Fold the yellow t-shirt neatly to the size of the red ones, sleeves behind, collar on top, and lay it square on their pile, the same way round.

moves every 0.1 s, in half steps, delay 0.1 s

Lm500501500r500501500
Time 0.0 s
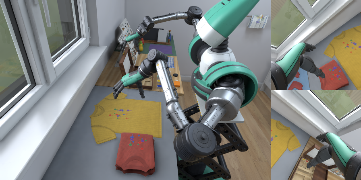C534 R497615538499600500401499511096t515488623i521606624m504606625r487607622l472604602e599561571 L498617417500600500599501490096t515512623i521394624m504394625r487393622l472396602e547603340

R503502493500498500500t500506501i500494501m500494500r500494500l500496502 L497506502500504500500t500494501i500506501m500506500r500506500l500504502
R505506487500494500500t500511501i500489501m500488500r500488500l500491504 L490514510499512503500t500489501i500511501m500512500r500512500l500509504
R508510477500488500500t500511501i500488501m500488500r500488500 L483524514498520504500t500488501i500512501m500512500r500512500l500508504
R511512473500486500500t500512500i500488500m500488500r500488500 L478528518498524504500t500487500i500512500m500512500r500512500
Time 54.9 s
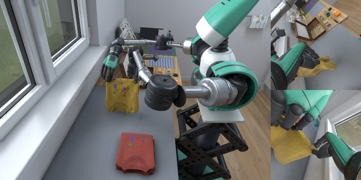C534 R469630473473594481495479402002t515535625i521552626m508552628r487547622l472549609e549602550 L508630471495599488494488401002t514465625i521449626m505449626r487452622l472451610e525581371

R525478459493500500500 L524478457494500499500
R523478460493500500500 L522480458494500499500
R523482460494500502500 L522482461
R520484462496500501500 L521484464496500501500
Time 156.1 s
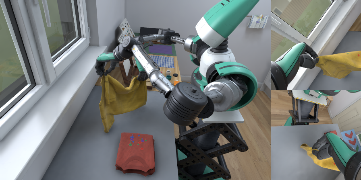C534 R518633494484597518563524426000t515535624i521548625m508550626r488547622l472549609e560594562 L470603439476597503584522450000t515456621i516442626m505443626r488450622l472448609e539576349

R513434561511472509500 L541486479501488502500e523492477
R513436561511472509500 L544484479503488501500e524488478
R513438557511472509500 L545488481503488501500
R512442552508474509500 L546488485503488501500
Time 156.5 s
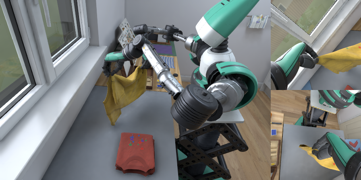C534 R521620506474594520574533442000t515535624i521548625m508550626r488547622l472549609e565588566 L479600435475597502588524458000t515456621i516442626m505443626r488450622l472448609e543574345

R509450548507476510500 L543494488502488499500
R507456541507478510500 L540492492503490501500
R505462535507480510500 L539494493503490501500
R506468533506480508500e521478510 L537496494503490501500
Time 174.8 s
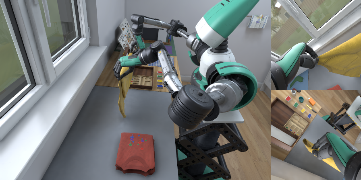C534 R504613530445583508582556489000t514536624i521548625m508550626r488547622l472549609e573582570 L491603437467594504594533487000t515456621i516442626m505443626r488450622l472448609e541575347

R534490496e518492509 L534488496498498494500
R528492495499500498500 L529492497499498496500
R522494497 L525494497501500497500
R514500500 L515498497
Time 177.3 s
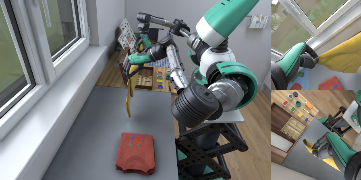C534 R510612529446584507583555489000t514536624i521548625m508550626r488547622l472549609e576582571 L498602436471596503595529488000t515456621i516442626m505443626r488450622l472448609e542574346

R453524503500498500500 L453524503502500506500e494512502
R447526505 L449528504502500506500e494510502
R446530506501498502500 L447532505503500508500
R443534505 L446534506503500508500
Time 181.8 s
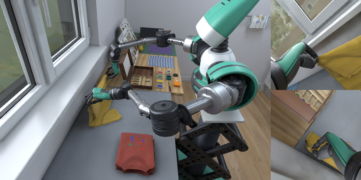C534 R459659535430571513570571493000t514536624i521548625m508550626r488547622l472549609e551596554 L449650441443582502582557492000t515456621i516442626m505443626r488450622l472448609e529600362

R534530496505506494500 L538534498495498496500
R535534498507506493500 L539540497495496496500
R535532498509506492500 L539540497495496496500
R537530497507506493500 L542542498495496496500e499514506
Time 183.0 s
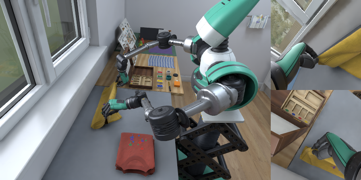C534 R475673534440575527577563494000t514536624i521548625m508550626r488547622l472549609e554600556 L468668439448585492586551493000t515456621i516442626m505443626r488450622l472448609e529607363

hold
R504498499502500499500 L506500501
R512500499 L512502499497498499500
R516500499501500497500 L519506499
R519502499502502496500 L522506500496498498500
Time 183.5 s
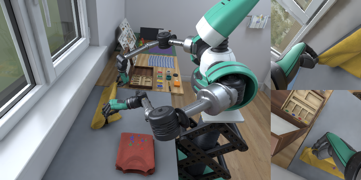C534 R477673534441576527578563494000t514536624i521548625m508550626r488547622l472549609e554600557 L470668439449585490586551493000t515456621i516442626m505443626r488450622l472448609e529608364

R519502499502502496500 L522506500496498498500
R519502499502500496500 L523506498496496498500
R519500499502500496500 L523508498
R519502499502500496500 L522506500498498497500
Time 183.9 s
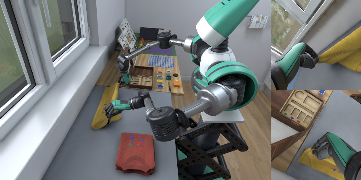C534 R481674534443577529579561495000t514536624i521548625m508550626r488547622l472549609e555600558 L474669439450586488587550494000t515456621i516442626m505443626r488450622l472448609e530609364

R516502499 L520504501496498498500
R514500500501500497500 L516504501
hold
R503500501
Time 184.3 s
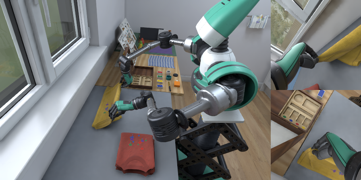C534 R484674534445578529581559495000t514536624i521548625m508550626r488547622l472549609e556600558 L478671439451586486587549494000t515456621i516442626m505443626r488450622l472448609e529610365

R500500500 L502500499
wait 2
L500498500
hold
R502502499 L502500499
R504506499 L506508498500498500500e496498505
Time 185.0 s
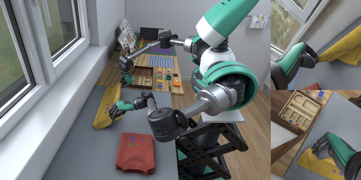C534 R484674534445578529581559495000t514536624i521548625m508550626r488547622l472549609e556600558 L478671439451586486587549494000t515456621i516442626m505443626r488450622l472448609e530610365

R509512499 L513516498499498498500
R513518501501500497500e501500502 L514520500499498498500
R514520500 L516524499
R513522498499500498500 L518528497498496501500
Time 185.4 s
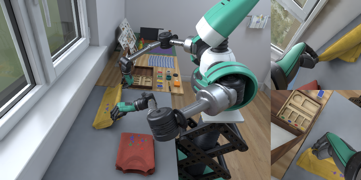C534 R486677534446578530581558495000t514536624i521548625m508550626r488547622l472549609e556601559 L480674439452586485588548495000t515456621i516442626m505443626r488450622l472448609e529612366

R513524498499500498500 L518528497
R513526498499498496500 L516528499497498499500
R513524498499498496500 L514530500
R509522499499498496500 L513530501497498499500
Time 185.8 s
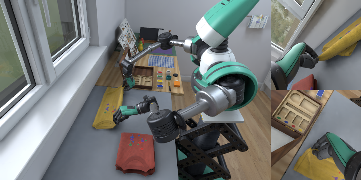C534 R488682533447580529582556496000t514536624i521548625m508550626r488547622l472549609e557603559 L483680438452586483588548496000t515456621i516442626m505443626r488450622l472448609e530616368

R507520500 L512528499
R506518498501500497500 L510522500500498500500e500508510
R504514499 L507516500
R503506501
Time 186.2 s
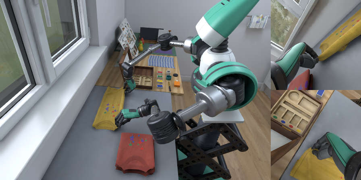C534 R490687533449581529584555496000t514536624i521548625m508550626r488547622l472549609e556604558 L486686438452586482588548497000t515456621i516442626m505443626r488450622l472448609e530618370

hold
L500500500
hold
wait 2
Rt505532485i498483491r500501500l500501500 Lt504476488i504521492m500511495
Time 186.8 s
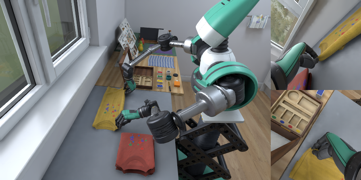C534 R490687533449581529584555496000t514536624i521548625m508550626r488547622l472549609e557604558 L486686438452586482588548497000t515456621i517442626m505443626r488450622l472448609e530618370

Rt503520492i499493497m496497497r499507500l499507501 Lt502488494i504513495m500504497r500494500l499494501
Rt501501498i500510500m497509499r500513501l498515501 Lt499507501i501498498m499494499r500487501l500486500
Rt501490501i500518502m497515500r499522502l500519501 Lt498522504i496490499m499483502r500484500l500483500
Rt502487501i500519500m498513499r500516500l501513500 Lt500524505i498489500l501489499
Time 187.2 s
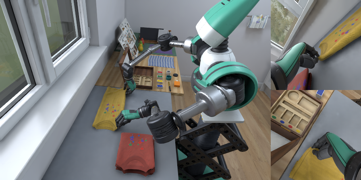C534 R490687533449581529584555496007t515536623i521556625m505558625r487560623l471562610e557604558 L486686438452586482588548497006t515460622i521440625m504439625r488439622l472436610e530618370

Rm499512500l501508499 Lm500492501r500492499l501493499
Rt500495500i500505499m499506500r501502498l501504499 Lt500505500i500497500
Rt500499501m500503501
Rt499500500i500499500
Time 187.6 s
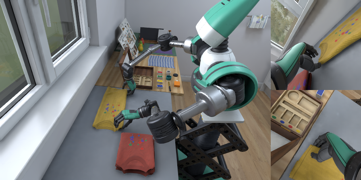C534 R490687533449581529584555496030t515524625i521569625m504569626r488569621l472571609e557604558 L486686438452586482588548497028t515475624i521432625m504431625r487431622l473429609e530618370

Rt500501500m500499500
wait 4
R502498499 L503498501
R503494498 L504492502
R508490497 L507488503
R509486496 L508482502498498501500
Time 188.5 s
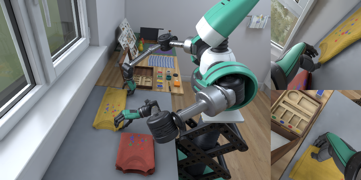C534 R490686533449581529584555496028t515525624i521568625m504568625r488569621l472571609e557604558 L486685439452586482588548497028t515475624i521432625m504431625r487431622l473429609e530618370

R511482495 L511480502
R513478494 L513478505
R514476493 L513478505500502500500
R515474490498502497500 L513476505501506497500
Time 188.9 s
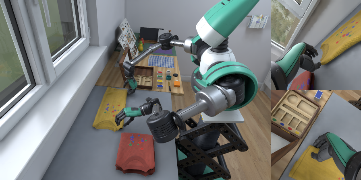C534 R493683532448581529584555496028t515525624i521568625m504568625r488569621l472571609e559602560 L489681439452586481587548497028t515475624i521432625m504431625r487431622l473429609e530617370

R515470487495504496500 L515472504501510494500
R514466485493506493500 L516470506502516492500e500470476
R511464485490508492500 L516470509502522489500
R510466486486512490500 L513472508500526486500
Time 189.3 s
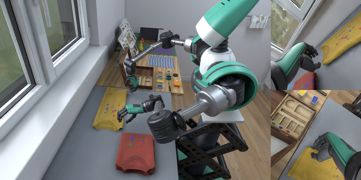C534 R496676529452584527585552491028t515525624i521568625m504568625r488569621l472571609e560600561 L492676441454588485589545489028t515475624i521432625m504431625r487431622l473429609e530612365

R505466487483516493500 L508472509499530484500
R502466489481520494500 L505470514499532484500
R500468490479522495500 L504470517497532485500
R500472493481520496500e507490507 L504472519495530486500e504460478
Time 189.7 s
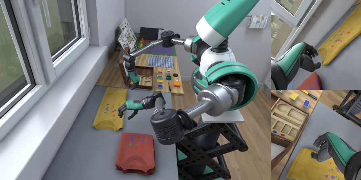C534 R497670526459589521586545475028t515525624i521568625m504568625r488569621l472571609e561599563 L494670443462592493589535470028t515475624i521432625m504431625r488431622l473429609e532605358

R498474494483520497500 L501476519495528486500e503462486
R498478494485518496500 L501480519496526488500e502468489
R499482496488512496500 L500482514499520491500
R501490497493506500500
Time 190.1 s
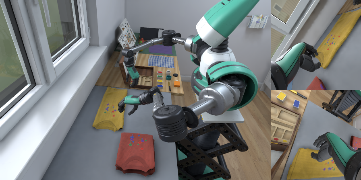C534 R497665524464592515582539458028t515525624i521568625m504568625r488569621l472571609e562598564 L494666448470595497583525451028t515475624i521432625m504431625r488431622l473429609e532598355

L501496502
R500500500500500500500 L501500502500500500500
R500500500
hold
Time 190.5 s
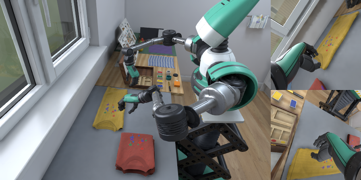C534 R497664524464592514582538457028t515525624i521568625m504568625r488569621l472571609e563598564 L494665448470595498583525450028t515475624i521432625m504431625r488431622l473429609e532598355

hold
R485500496496510498500t500499500i500501500m500501500r500501500l500501500 L500500507497510499500t500502500i500498500m500499500r500499500l500499500
R465502492493522497500t500493500i500507500m500507500r500507500l500507500 L500500514496520498500t500507500i500493500m500493500r500493500l500493500
R452504490492528496500t500491500i500509500m500509500r500509500l500509500 L498502521495528496500t500509500i500491500m500492500r500492500l500492500
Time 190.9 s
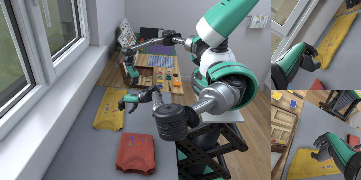C534 R495664524466593514580537453029t515525624i521569625m504569625r488569621l472572609e560598562 L494665449470595498581524446030t515476624i521431625m504431626r487430622l473428609e532597355

R448504488489530495500l500507500 L496502522493528497500m500493500r500493500
R444504485489530495500 L497502527493530497500
R441504485491532497500 L497502531493532497500e488478518
R439506482491534497500 L497506534495532496500e486476522
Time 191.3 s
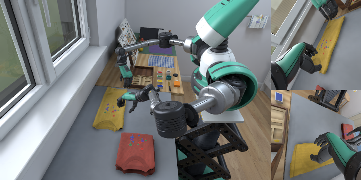C534 R484665521472595514569530434046t515517624i521577625m504577625r488578621l472580609e553601555 L494666454472596499569519430046t515484624i521423625m504423626r487422622l473421609e531594358

R440506481489534495500 L494508533493532497500
R441508478489534495500 L493508536492534496500
R445510477488534496500 L492508537492534496500
R454512476488536496500e470508453 L490508538495534496500
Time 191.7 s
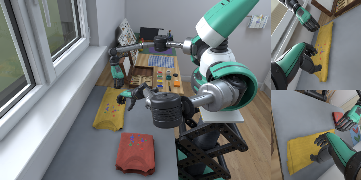C534 R471667517480597512549521416046t515516624i521577625m504577625r488578621l472580609e545604544 L492668463475597500548513413046t515484624i521422625m504422626r487422622l473421609e527589364

R460510474489536495500 L490510538495534496500
R468510471491536497500 L493510539493534497500
R478514469489534495500 L492512537492534496500
R485514471491532497500 L491512536492530496500
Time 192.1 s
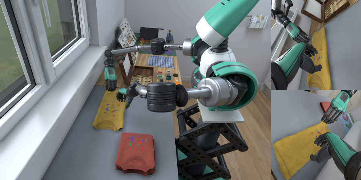C534 R465669511486599509530513405046t515516624i521577625m504577625r488578621l472580609e541606537 L491670470477597501529508405046t515484624i521422625m504422626r487422622l473421609e524581376

R489514474491528497500 L488510535493528497500e494450582
R489512474491526497500 L486512532494524499500e494484562
R491514472491526497500 L486512532496524498500e491530528
R490514471492526498500 L488514532496524498500e488568501
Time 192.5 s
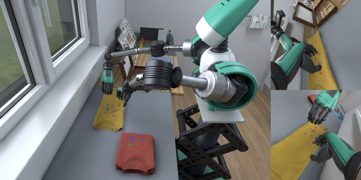C534 R462672506491599505510506401046t515516624i521577625m504577625r488578621l472580609e541608535 L488672477479598501510503401046t515484624i521422625m504422626r487422622l473421609e522577389

R492520471493526497500 L488518532496526498500e489588498
R491518470493522497500 L484516533496522498500e492576510
R492518471 L486518532499514498500e495552525
R495520472497504499500 L487520531
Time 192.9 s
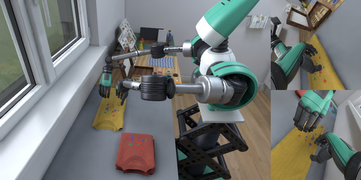C534 R460676500493600501494501400046t515516624i521577625m504577625r488578621l472580609e541611535 L485676483481598501494500400046t515484624i521422625m504422626r487422622l473421609e520592391

R495516472 L485516527
R499518474 L488516525500500500500
R498514477 L489514522
R497512482 L491512518
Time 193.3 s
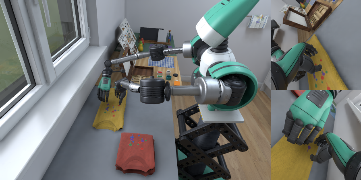C534 R459680494493600500493500400046t515516624i521577625m504577625r488578621l472580609e540613530 L482680489482598501493500400046t515484624i521422625m504422626r487422622l473421609e521598397

hold
hold
L500498500
hold
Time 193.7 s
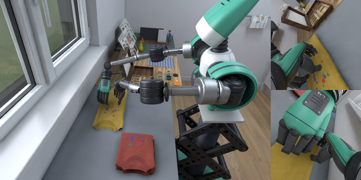C534 R459681492493600500493500400046t515516624i521577625m504577625r488578621l472580609e540613529 L481681491481598501493500400046t515484624i521422625m504422626r487422622l473421609e521599398

R500502500 L498502501
R500508500 L498508501
R503516501 L500516500
R503524501 L500524500
R501526502 L499526498501500502500
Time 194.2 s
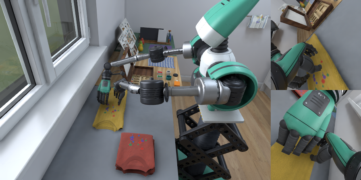C534 R459683493493600500493500400046t515516624i521577625m504577625r488578621l472580609e540615528 L481683491481598501493500400046t515484624i521422625m504422626r487422622l473421609e521601399

R501524502 L499524498
R501518502 L499518498
L500510500
hold
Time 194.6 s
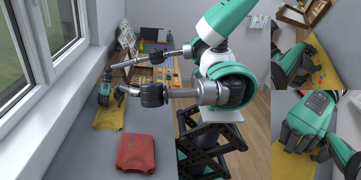C534 R459688493493600501493500400046t515516624i521577625m504577625r488578621l472580609e540617525 L481688491481598502493500400046t515484624i521422625m504422626r487422622l473421609e521604400

hold
R500500500
R500502500 L500502500
R502504499 L500504500
R500506500 L500506500
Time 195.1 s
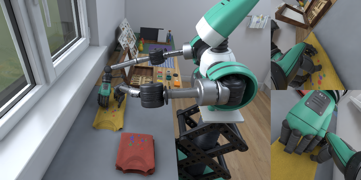C534 R459688493493600501493500400046t515516624i521577625m504577625r488578621l472580609e540617525 L481688491481598502493500400046t515484624i521422625m504423626r487422622l473421609e521605400

R500506500 L500506500
R500506500 L500506500
R500506500 L500506500
R500508500 L498506501
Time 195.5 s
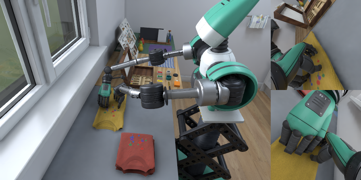C534 R459690493493600500493500400046t515516624i521577625m504577625r488578621l472580609e539617524 L481690491481598502493500400046t515484624i521422625m504423626r487422622l473421609e522606400

L498506501
L498506501
hold
L499506498
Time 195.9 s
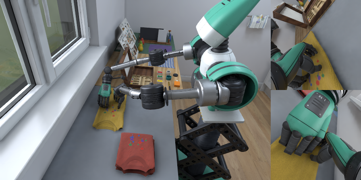C534 R459690493493600500493500400046t515516624i521577625m504577625r488578621l472580609e539617523 L480690491480598502493501400046t515484624i521423625m504423626r487422622l473421609e522607400

Li500500501
R498508501 Lt500499501
Ri500501500
R500506500 L499508498
Rm501501500
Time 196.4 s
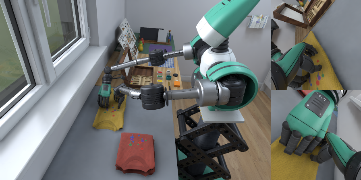C534 R459690493493600500493500400046t515516624i521577625m504577625r488578621l472580609e539617523 L480690491480598502493501400046t515484625i521423626m504423626r487422622l473421609e522607400

Ri500502501
hold
hold
Rt500501500i499500500r500499500l500499500 Lt501497500i500502500m500502500r500501500l500503500
Rt500505500i500495500m499496500r500495500l500495500 Lt500493500i500506500m500505500r500505500l500507500
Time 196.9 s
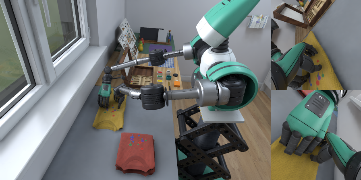C534 R459690493493600500493500400046t515516624i521577626m505577625r488578621l472580609e539617523 L480690491480598502493501400045t515483625i521423626m504423626r487422622l473421609e522607400

Lm500505500
Rt500505500i500495500m500495500r500495500l500495500 Lt500494500i500506500m500505500r500505500l500506500
R499508503t500504500i500494500m500495500r500495500l500495500 Lt501493500i500507500m500505500r500505500l500506500
Rt500504500i500494500m500495500r500495500l500495500 L500506500t501493500i500507500m500506500r500505500
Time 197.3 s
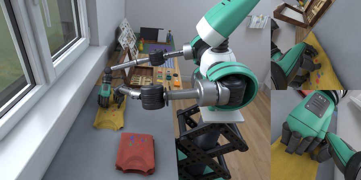C534 R459690493493600500493500400037t515520624i521572626m504572625r488571621l472573609e539617523 L480690491480598502493501400033t514477625i521429626m504429626r487428622l472430609e522607400

Rt500504500i500494500m500495500r500495500l500495500 Lt501493499i500507499m500506499r500505500l500505500
Rt500504500i500494500m500495500r500495500l500495500 L499508498t500493499i500507499m500506499r500505500l500505500
Rt500505500i500494500m500495500r500495500l500495500 Lt500494499i500506500m500505500r500505500
R499506503t500505500i500494500m500495500r500495500l500495500 Lm500504500r500505500l500504500
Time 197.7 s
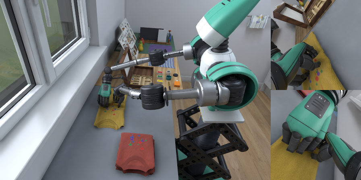C534 R459690493493600500493499400027t515524624i521566626m504566625r488565621l472567609e539617523 L480690491480598502493501400018t515470624i521436625m504437625r487435622l472436609e522607400

Rt500505500i500494500m500495500r500495500l500495500 Lt500495500i500505500m500504500r500505500l500504500
R499508503t500505500i500493500m500495500r500495500l500494500 Li500507500m500505500r500505500l500504500
Rt500506500i500493500m500495500r500495500l500495500 Lt500495500r500505500l500504500
Rt500506500i500493499m500495500r500495500l501494500 L501508497t500494499i500507499m500505500r500505500l500504500
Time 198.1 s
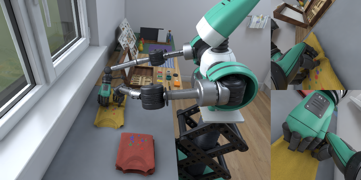C534 R459690493493600500493500400016t515529625i521559626m504560625r488559622l472560609e539617523 L480690491480598502493501400010t515467625i521441626m504442625r487441622l472441609e522607400

Rt500506500i500492499m500495500r500495500l501494500 Lt500494499i500508499m500505500r500505500l500504500
Rt500507499i500493499m500495500r500495500l500494500 Lt500493499m500505500r500505500l500504500
Rt500508499i500493499m500495500r500495500l500495500 Lt501498499i500502499m500506499r500505500l500504500
Rt500504499i500499499m500494500r500495500l500495500 Lm500506499r500506500l500504500
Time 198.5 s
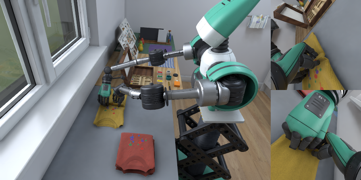C534 R459690493493600500493500400008t514532625i521554626m504555626r488553622l472553609e539617523 L480690491480598502493501400006t514466625i521445626m504446626r487447622l472446609e522607400

Rm500494499r500495500l500496500 Lm500506499r500506500l500505500
Rm500493499r500495500 Lm500506499
R501506504t501508498i500496499m500498498 Lt501488497i500506498m501503498
Rt502521494i499489497m501495497 Lt503475491i500512495m501506496l501501500
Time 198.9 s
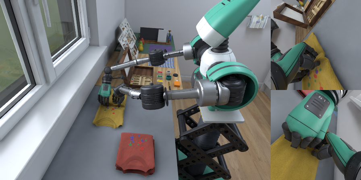C534 R459690493493600500493500400007t515531625i521554626m504552626r488548622l472549609e539617523 L480690491480598502493501400006t515468625i521445625m503449626r487452622l472450609e522607400

R499508503t504533486i499483493m501492495 Lt504463483i499518492m501509494
Rt504538482i498480490m501489494 Lt505463482i499519491
Rt504537482 Li499518492
Ri496481491
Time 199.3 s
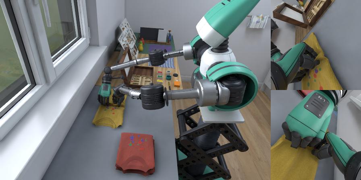C534 R459690493493600500493500400003t516535625i523552625m504552626r487548622l472549609e539617523 L480690491480598502493500400002t514464624i517446625m503448625r487452622l473451609e522607400

Lm502510495
L500508500i503519492
Rt504537482m501488494 Lm502511495
hold
Lt505464482
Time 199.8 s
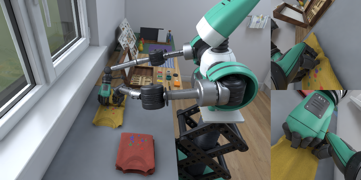C534 R459690493493600500493500400002t516535625i523552626m503552626r487548622l472549609e539617523 L480690491480598502493501400002t515465624i520446625m503448626r487452622l473451609e522607401

Ri496480491 Li499519491
hold
L502508499
Rt504537482 Lt504463482
Ri497479490
hold
Lm502512494
